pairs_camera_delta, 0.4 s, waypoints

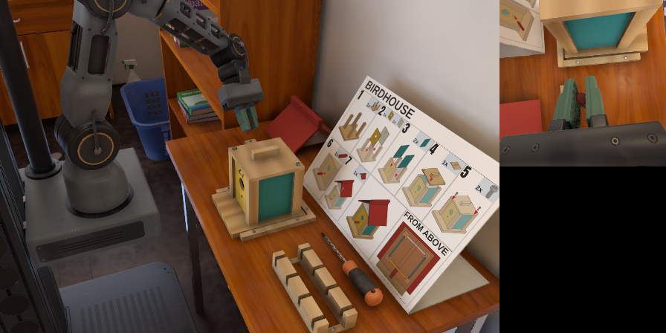R -1 -101 1083, 28 96 -4, -90 25 -36, 11. Base. Camera 678, 0 -82 -58

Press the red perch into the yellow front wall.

position x=-47 y=-2 z=-63 rotation rx=+21.2 ry=+17.5 rz=+23.0 grip=-10 | base forward=+0 left=+0 turn_left=+0.0
